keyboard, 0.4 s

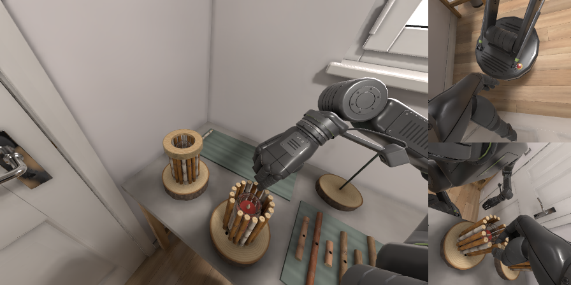R 134 288 199, -15 98 11, -83 -6 -56, 1, tips 16 36 124, 16 57 125, 7 45 63, -10 43 56, -22 42 51. L -299 633 -63, -48 88 -4, -88 -48 2, 96, tips 15 12 123, 21 -106 124, 4 -106 125, -13 -107 122, -28 -104 102. Base. Head -24 32. Camera 1272, 4 65 76, 100 -7 0

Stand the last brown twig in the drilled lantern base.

R> d4 f1 w2 x1
